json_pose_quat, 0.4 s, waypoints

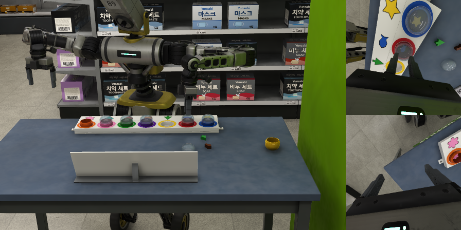R 331 -330 173, 0 0 -100, 4 100 0, 110. L 268 324 84, 3 -6 -100, 90 44 0, 28. Base. Camera 1926 822 779, -88 -30 -38, -31 95 -2
{"right": {"position": [0.331, -0.330, 0.173], "rotation": [0.003, 0.022, 1.000, -0.001], "gripper": 0.110}, "left": {"position": [0.268, 0.324, 0.084], "rotation": [0.028, 0.528, 0.849, -0.018], "gripper": 0.028}, "base": [0.000, 0.000, 0.000]}

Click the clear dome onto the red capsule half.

{"right": {"position": [0.330, -0.330, 0.173], "rotation": [0.003, 0.021, 1.000, -0.001]}, "left": {"position": [0.268, 0.323, 0.073], "rotation": [0.001, 0.528, 0.849, -0.002], "gripper": 0.022}}
